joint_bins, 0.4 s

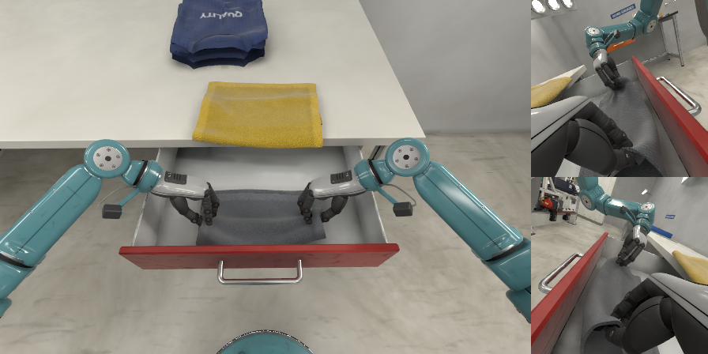R joints 37 34 -36 99 84 -75 -37, 421 -106 725, -29 22 -93, 26 96 14, 3, tips 14 38 123, 21 56 125, 4 56 124. L joints 33 36 -31 100 86 -76 -39, 420 132 725, -29 -23 -93, -28 95 -15, 2, tips 15 -35 126, 21 -52 126, 5 -52 126. Torso joints 199. Base. Head 0 56. Camera 187 0 1239, 56 0 -83, 0 -100 0

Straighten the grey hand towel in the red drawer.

126 128 128 128 127 129 127 1 128 128 128 128 128 128 128 128 128 127 128 127 129 126 129 128 0 128 128 128 128 128 128 128 128 128 128 128 128 128 128 128
